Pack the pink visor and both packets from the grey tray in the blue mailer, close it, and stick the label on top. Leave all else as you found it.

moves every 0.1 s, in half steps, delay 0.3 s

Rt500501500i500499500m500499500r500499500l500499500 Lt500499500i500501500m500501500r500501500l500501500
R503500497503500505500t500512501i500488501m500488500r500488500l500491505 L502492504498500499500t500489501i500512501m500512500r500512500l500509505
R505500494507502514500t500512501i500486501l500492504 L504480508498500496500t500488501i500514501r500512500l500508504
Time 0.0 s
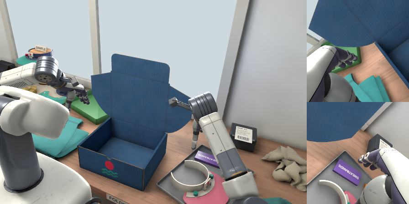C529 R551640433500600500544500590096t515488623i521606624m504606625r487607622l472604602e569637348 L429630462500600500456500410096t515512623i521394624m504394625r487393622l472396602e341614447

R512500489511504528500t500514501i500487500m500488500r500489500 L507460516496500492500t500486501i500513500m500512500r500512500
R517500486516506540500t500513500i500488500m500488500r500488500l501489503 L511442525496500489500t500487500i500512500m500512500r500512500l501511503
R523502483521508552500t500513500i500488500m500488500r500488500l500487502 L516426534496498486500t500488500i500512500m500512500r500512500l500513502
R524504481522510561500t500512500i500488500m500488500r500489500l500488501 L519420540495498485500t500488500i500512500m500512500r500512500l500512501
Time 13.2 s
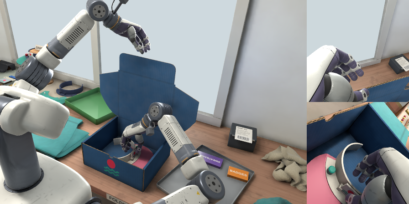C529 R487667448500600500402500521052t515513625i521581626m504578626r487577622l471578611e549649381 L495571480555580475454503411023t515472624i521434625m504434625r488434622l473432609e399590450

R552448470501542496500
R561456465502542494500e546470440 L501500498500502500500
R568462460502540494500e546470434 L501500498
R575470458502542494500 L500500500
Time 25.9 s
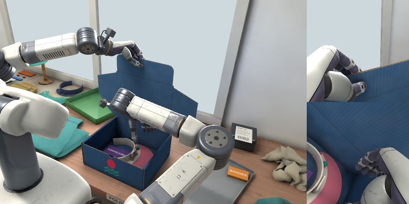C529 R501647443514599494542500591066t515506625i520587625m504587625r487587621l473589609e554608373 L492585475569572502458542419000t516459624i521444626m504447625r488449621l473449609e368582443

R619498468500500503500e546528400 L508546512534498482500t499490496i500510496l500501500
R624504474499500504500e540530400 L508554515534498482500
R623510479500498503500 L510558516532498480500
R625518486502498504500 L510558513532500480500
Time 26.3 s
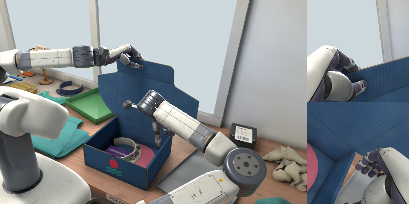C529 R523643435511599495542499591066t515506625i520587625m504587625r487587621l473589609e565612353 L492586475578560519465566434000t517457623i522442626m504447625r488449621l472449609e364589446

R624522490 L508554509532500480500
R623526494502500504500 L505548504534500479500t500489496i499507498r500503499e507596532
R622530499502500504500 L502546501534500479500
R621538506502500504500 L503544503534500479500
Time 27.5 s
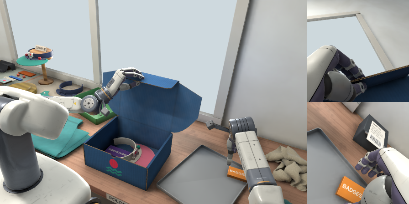C529 R589663434502600499539501592066t515506625i520587625m504587625r487587621l473589609e572628332 L493602476590501543499600499000t515460624i521446625m504445626r487444623l471445611e368636459

R500514500 L503516505
L504512508496500499500
hold
L505512507
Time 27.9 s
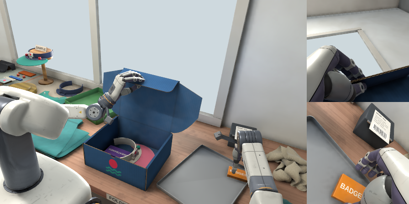C529 R593672435500600500539500592066t515506625i520587625m504587625r487587621l473589609e572631332 L493604477590491543505599511000t515460624i521446625m504445626r487444623l471445611e369639459

L503512505
hold
R502502504
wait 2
Lt504485495i500502499r501506497
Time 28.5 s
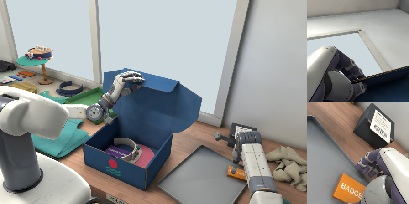C529 R593672435500600500540500592066t515506625i520587625m504587625r487587621l473589609e572631332 L493604477590491543505599511000t515460624i521446625m504445626r487444623l471445611e369640459

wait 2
R502506501 L503506505489500504500
R502510501 L502500504482500506500
R502516501500498500500 L500490500472500511500e484470500
R502518501e499504502 L498484499466502516500e484454500
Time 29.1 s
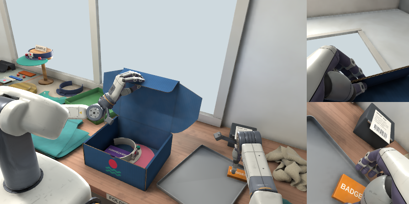C529 R593672436500600500540500592066t515506625i520587625m504587625r487587621l473589609e572631332 L493604477590492543504599510000t516460625i521446625m504445626r487444623l471445611e369639459

R500520500e501502498 L497476495460502519500e481438497
R499518502 L496472492458502519500e481432494
R499518502 L493470489458504519500m500504498r501504498e481416489
R502520501 L492470485459506520500e477414483
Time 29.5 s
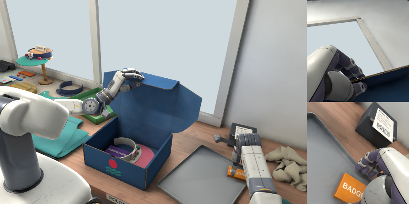C529 R593675436500600500539500592066t515506625i520587625m504587625r487587621l473589609e572632332 L492601476590508542495600493000t516460625i521446625m504445626r487444622l471446611e366631459

R502518501 L490468484462508520500e474412478
R500518500 L488470480465510520500
R500514500 L487476481471510515500t503485494i499504499m501503499r500502499l500503499
R500512500 L490484484480508512500
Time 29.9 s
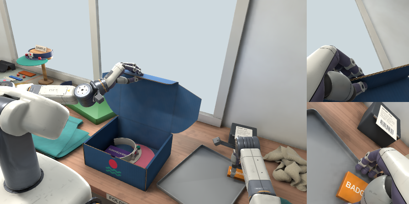C529 R594679436500600500539500592066t515506625i520587625m504587625r487587621l473589609e572633332 L491595472589529534481593469000t517459625i521445625m503445626r488445622l472447610e362615456

L494492492
hold
Li500506497m500504498r500501500l499501500
hold
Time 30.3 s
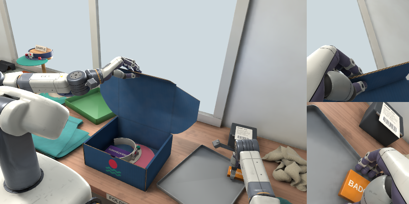C529 R593681436500600500539500592066t515506625i520587625m504587625r487587621l473589609e572634331 L489592468588541524472586458000t517458624i521444626m504445626r488446621l472449609e358605452

hold
hold
Rt500505500i501495500m500495500r500495500l500497500 Lt502489496i500505499m500503499l499500500
Rl500497500 Lt501496499i500502500m500501500l499500500
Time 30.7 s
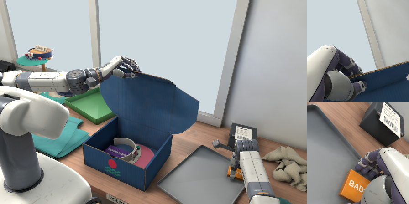C529 R593681436500600500539500592066t515506625i520587625m504587625r487587621l473589609e572634331 L489592468588541524472586458000t517458624i521444625m504446626r487446622l472449610e358605452

Ri500495500m500495500r500495500l500499499 Lt500501500i500499500m500499500r500499500l500499500
Rt500504500i500495500m500495500r500495500l499502499 Lt500503500i500497500m500497500r500496500l500497500
Rt500504500i500495500m500495500r500495500l499503498 L500502500498500499500t500505500i500494500m500495500l500496500
Rt500504500i500495500m500495500r500495500l499503498 Lt499518499i500486499m500484499r500484500l499476499
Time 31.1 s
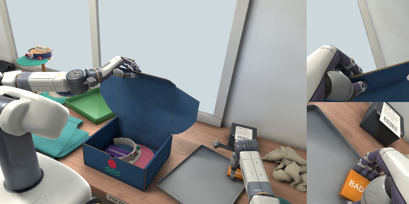C529 R593681436500600500539500592056t515510625i521582625m504582625r487582621l473583611e572634331 L489592469588541524472586458000t517459625i522444626m504445626r487446622l472448610e358605452

Rt499500500i500499500m500499500r500495500l499508498 Lt498522500i499485499m500480499r500479500l500476500
Rt500505500i500498500 L500498500i499486500m500485500l501483500
Rt500510499i500497499m500499499r501500500 Lr500492500l501492499
Rt500513498i500495499m500498499r500499500 Li500497500
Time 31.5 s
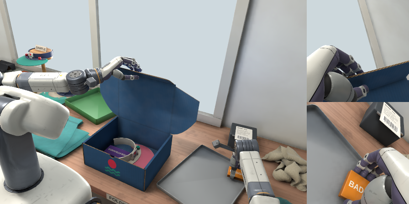C529 R593681436500600500539500592051t515511625i521578626m504578625r487577621l473584611e572634331 L489592469588541524472586457030t516475624i521431625m504430625r487431622l471428610e358606452

hold
Rt500512499i500493500m500495500
R500498500t500511499 L500498497
R500480500 L496492486500494500500
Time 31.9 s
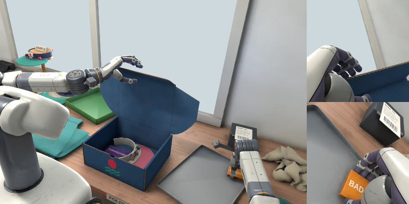C529 R593681436500600500539500592049t516514624i521578625m504578625r487577622l472590609e572634331 L489592469588541524472586457045t515483624i521423625m504423626r487423622l472420609e358606452

R497460500m500496499e502482501 L489482472500486500500
R477440496500496500500e501474496 L480468449499482502500e502480494
R451434493500494500500 L469454434495484503500e489440470
R421436491500490500500 L456450434485492505500
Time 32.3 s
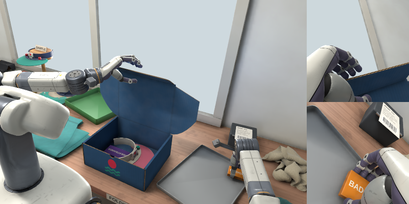C529 R593678436500600500539500592049t516514624i521577626m504577626r487577622l472590609e572633331 L488590467587541527474586456045t515484624i521423625m504423626r487423622l472420609e358604452

R401442490500490500500 L444448452479498506500
R388450489498488499500 L427466496469502508500
R385456494498488499500 L417482542465504507500
R383458495499486502500 L414500576462506507500e419524463
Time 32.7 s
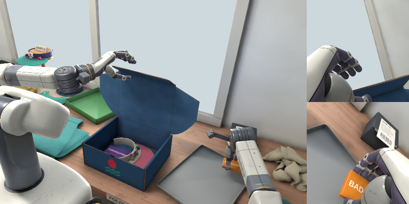C529 R580666434500600501534499594048t516514624i521577626m504577625r487577622l472590609e572628329 L480582455584545530475581447045t515484624i521423625m504423626r487423622l472420609e353594445

R380460495499486502500 L421512590462506507500
R382462500499486502500 L434522596462506507500
R381466504499486502500e495476540 L444532600461506506500
R383470511499484502500e494472544 L454542603461506506500
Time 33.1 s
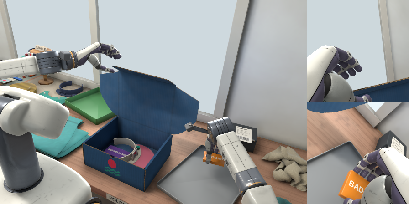C529 R558658433500600500526500597048t516514624i521577626m504577625r487577622l472590609e572626330 L465581466582555516469566431045t515484624i521423625m504423626r487423622l472420609e339597438

R381472514500484500500 L457550603459506508500
R379476518500482500500 L461558595461506509500
R381478522500482500500 L462566588461508509500
R382482528499482502500 L461572580462506507500
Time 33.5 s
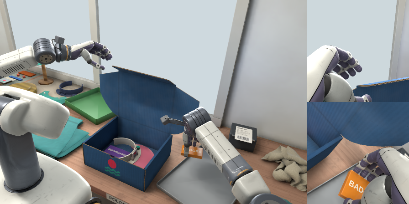C529 R535651434500600500516500599048t516514624i521577626m504577625r487577622l472590609e570621338 L455588484580560497464544418045t515484624i521423625m504423626r487423622l472420609e336603439

R381486532499484502500e470472585 L458578572461506506500
R381492538500484500500 L453580562462506507500
R383496539500482500500 L449578551465506507500e504522508
R383500542502482501500 L456562536474504506500e502518507
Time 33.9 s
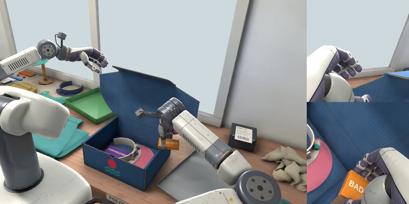C529 R512648439500600500504500600048t516514624i521577626m504577625r487577622l472590609e566617354 L447601499577561478459520411045t515484624i521423625m504423626r487423622l472420609e338609443

R384504543502482501500 L468546522482502503500e497514503
R383510545502484501500 L482522511
R386518545500482500500t499512499r501498500
R393530543500480500500
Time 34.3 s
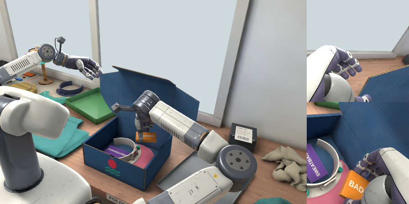C529 R490648447500600500493500600048t516514624i521577626m504577625r487577622l472590609e557613371 L439614507574558464455501411045t515484624i521423625m504423626r487423622l472420609e338614445

R408538537500480500500
R440546525502484501500 L501500498499500502500
R474544512e490522515
R496530502e503512500
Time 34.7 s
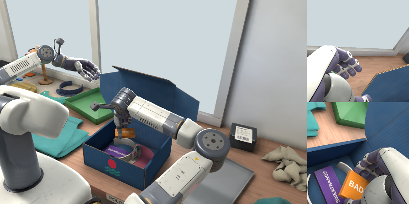C529 R469653455501600499480501598049t515514624i521577626m504577625r488577622l472590609e544615387 L438615507574557464455501411045t515484624i521423625m504423626r487423622l472420609e338614445

hold
R501502498
hold
hold
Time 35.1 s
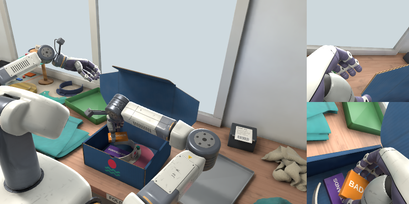C529 R466659456500600500477500597049t515514624i521577626m504577625r488577622l472590609e543617389 L438615507573557463455500411045t515484624i521423625m504423626r487423622l472420609e338614445

hold
hold
R500498500
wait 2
R500514500500498500500
R500530500
R500554500
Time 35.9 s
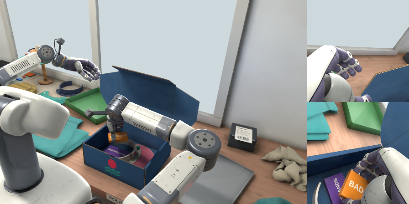C529 R466659456500600500477500597049t515514624i521577626m504577625r488577622l472590609e543617389 L438615507573557463455500411045t515484624i521423625m504423626r487423622l472420609e338614445

R500564500
R498566499
R498558499
R500546500
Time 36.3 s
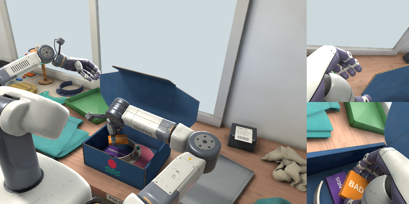C529 R466665457500600500476500597049t515514624i521577626m504577625r488577622l472590609e543622389 L438615507573557463455500411045t515484624i521423625m504423626r487423622l472420609e338614445

R500534500e499510502
Re500500500
R500506500
hold
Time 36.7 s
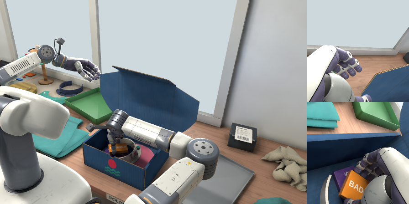C529 R466676456500600500476500597049t515514624i521577626m504577625r488577622l472590609e544628389 L438615507573557463455500411045t515484624i521423625m504423626r487423622l472420609e338614445

Rt501512499i499494499m501497499r499498499
hold
Rt500506500i500497500m500498500r500499500
R500498500t499500500i501500500m499500500r501500501
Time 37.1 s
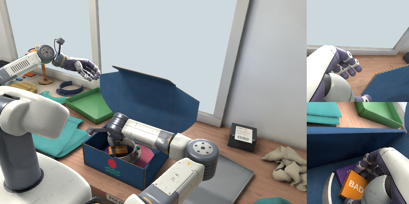C529 R466677456500600500476500597049t515514624i521577626m504577625r487577622l472590609e544627389 L438615507573557463455500411045t515484624i521423625m504423626r487423622l472420609e338614445

R500496500t499498500i501502500m499502500r501503500l500502499
R500494500t500496500i500504500m500504500r500505500l500504498
R500484500t500492500i500510500m500509500r500510500l500507497
R500468500t500494500l499505498
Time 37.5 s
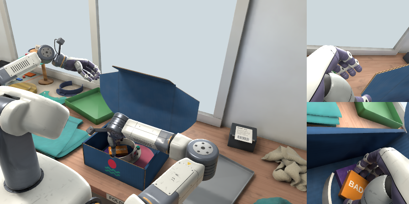C529 R466677456500600500476500597052t515512625i522578626m504579626r488577622l472590609e544627389 L438615507573557463455500411045t515484624i521423625m504423626r487423622l472420609e338614445

R503452500500502503500t500498500i500505500l499501500
R510442498501504508500i499500500m500501500l500497501
R528434492501510517500l500497501
R557432483503516524500
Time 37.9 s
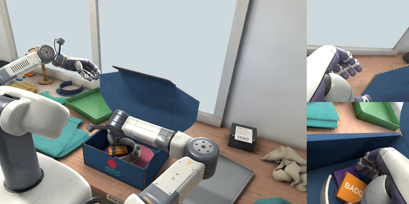C529 R466672456500600500476500597067t515506625i522588626m504587626r488587622l473592608e544625389 L438615507573557463455500411045t515484624i521423625m504423626r487423622l472420609e338614445

R583434473502520528500
R599442466502520528500e574502403
R603452462502518528500e571508395
R605456460502516525500e562512393
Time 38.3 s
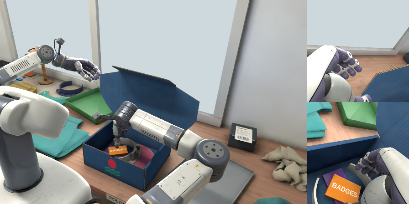C529 R475659454486599503486495599066t515506625i521587626m504587626r488587622l473589609e553623380 L437615507573557463455500411045t515484624i521423625m504423626r487423622l472420609e338614445

R606462459502516523500e554514391 L500500500
R607462457502516523500e545514389
R606464459503516524500e536516389
R606464459503516524500e527514394
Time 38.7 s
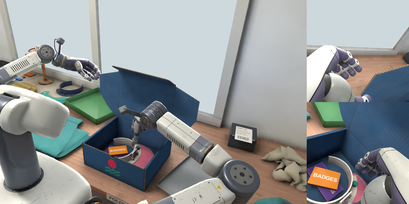C529 R494650446470595507498492600066t515506625i521587626m504587626r488587622l473589609e565625359 L438615507573557463455500411045t515484624i521423625m504423626r487423622l472420609e338614445

R609464461502516523500e520512399
R608464463501516524500e512508408
R608462466502516525500
R608462469504518527500
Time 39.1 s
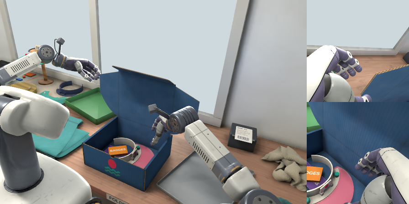C529 R514643439456589513511491599066t515506625i521587626m504587626r488587622l473589609e571628338 L438615507573557463455500411045t515484624i521423625m504423626r487423622l472420609e338614445

R609456474504518527500
R606454483502520528500
R601448499503520531500
R591444520503522534500
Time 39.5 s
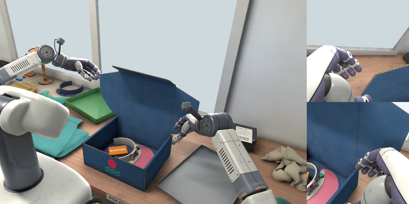C529 R534635433443580521524492597066t515506625i521587626m504587626r488587622l473589609e572629324 L438615507573557463455500411045t515484624i521423625m504423626r487423622l472420609e338614445

R573440541504522532500
R553442561504520527500
R534448565503516521500e499482560
R517460557501510514500
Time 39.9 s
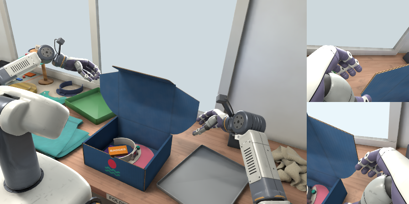C529 R552624436431566531538497592066t515506625i521587626m504587626r488587622l473589609e572630324 L438615507573557463455500411045t515484624i521423625m504423626r487423622l472420609e338614445

R509476536501506508500
R503490515
hold
hold
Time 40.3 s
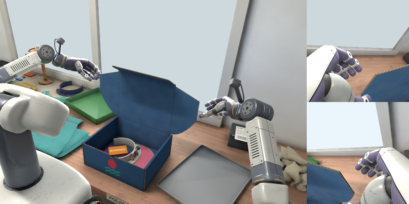C529 R556615447427558537545500589066t515506625i521587626m504587626r488587622l473589609e571627334 L438615507573557463455500411045t515484624i521423625m504423626r487423622l472420609e338613445

hold
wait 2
R488502508t500510500i500490500m500488500r500489500l500488500 L514502496t500488500i500511500m500512500r500511500l500512500
R474502515 L529502491t500495500i500502500m500502500r500506500l500507500
R461502522t500510500i500491500m500487500r500488499l500490499 L543504484t500496500i500503500m500504499
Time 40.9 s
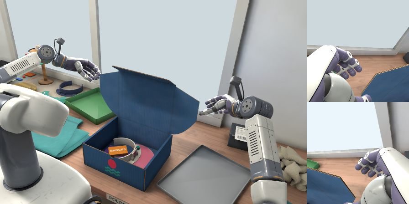C529 R556615447427557537546500589066t515506625i521587626m504587626r488587622l473589609e571627334 L438615507573557463455500411045t515484624i521423625m504423626r487423622l472420609e338613445

R458502522t500509500i500487500m500488500r500487500l500490500 L545502481t500496500i500505500m500505499r500504500l500504500
R458500522t500510500i500488500m500494500r500493500l500495500 L544500479t500496500i500505500m500505500
R464500517t500510499i500492499m500494499r500495500l500495500 L537500481t500496500i500505500m500504500
R478500510t500503499i500496499r500497500l500497500 L523500488t500497499i500502500m500501500
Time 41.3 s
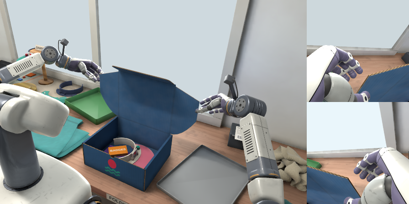C529 R550615450427557537546500589039t515518625i521574626m504571626r488572622l473574609e571627337 L444615505573557463455500411031t515476624i521430625m504430625r487430622l472428609e340613446

Rt500506498i500495499m500496499l500497500 Lt500492498i500504499m500502499
Rt500501500i500499500m501500500 Lt500498500i500501500m500501500
Rt500504500i500498500m501500500 Lt500496500i500502500m500501500
Rt500500501i500503500m500501500 Lt500503501i500499501
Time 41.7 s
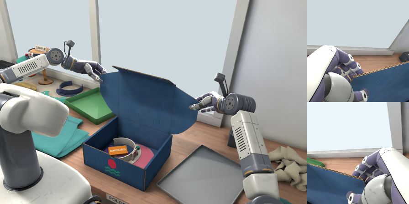C529 R546615453427557537546500589022t515527624i521564625m504565625r488566622l473569609e571626339 L449615502573557463455500411021t515470624i521435625m504434625r487434622l472432609e342612447

Rt500502500i500498500m500499500r500493500l500493500 Lt500498500i500504500m500504500r500506500l500505500
Rt500503500i500496500m500496500r500494500l500495500 Lt500497500i500505500
R500500500t500504500i500496500r500494500l500495500 Lt500497500i500506500m500504500r500506500l500505500
Ri500496500m500496500r500494500l500495500 Lt500497500i500505500m500505500r500506500l500505500
Rt499503500i500496500m500496500r500494500l500495500 Lt500497500i500505500r500506500l500505500
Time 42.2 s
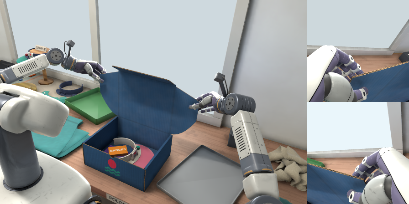C529 R546615453427557537546500589017t515530624i521562625m504564625r488561622l472563609e571626339 L449615502573557463455500411014t515468624i521439625m504438625r487438622l472436609e342612447

Rt499503500i500496500m500496500r500494499l500495500 Li500506500m500505500r500506500l500505500
Rt500504500i500495500m500496500r500495499l500495500 Lt500497500i500506500m500505500r500506500l500505500
Rt500504500i500495500m500496500l500495500 Lt499497500m500505500l500505500
Rt500504500i500495500m500496500 Lt499501500m500505500r500502499
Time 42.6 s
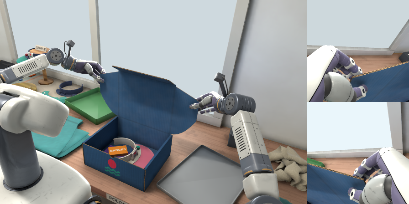C529 R546615453427557537546500589008t515535624i521557625m504558625r488554622l472558609e571626339 L449615502573557463455500411005t516464624i521445626m504443625r487445622l472442609e342612447

Rt500499500m500496500r500501500 Lt500496498i500504498m500500499r500502499l500505500
Rt500501500i500499500r500499500l500499500 Lt501490497i500506498m501500499r501502499
Rt501507498i500497499m500500499l500497500 Lt502485495i499507497m501501498
Rt501513496i500494498m500500499r500498499
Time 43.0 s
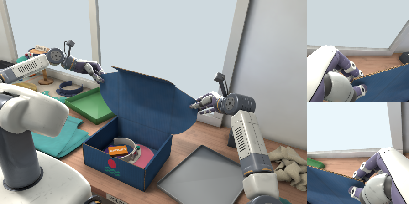C529 R546615453427557537546500589002t515536625i521552626m504554625r487552622l472553609e571626339 L449615502573557463455500411001t515464624i521449626m504448625r487449622l472447609e342612447

Rt502516495i500493497m500499499r501497499 Li499508496m500502499l500501500
R498500499500504500500t501514495i499492496 L498500499500496500500i500509497
R498500496500510500500t501514495i499491496m500497499 L498500496500492500500
R495500490500518500500 L495500490500482500500i499509497
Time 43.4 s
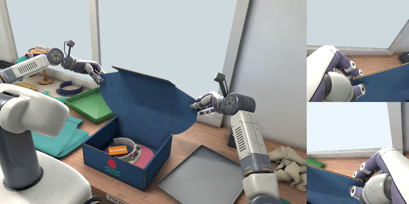C529 R545615453427557537546500589000t515538624i521552626m504553624r487552622l472550609e571626339 L449615502573557463455500411000t515462624i521449625m505448624r488448622l472450609e342612447

R492500485500526500500 L493500484500474500500e471482475
R484498479500532500500r500496498 L489500475500468500500e465476467
R480500475500536500500 L490500468500464500500
R474500472500538500500 L493500462500462500500
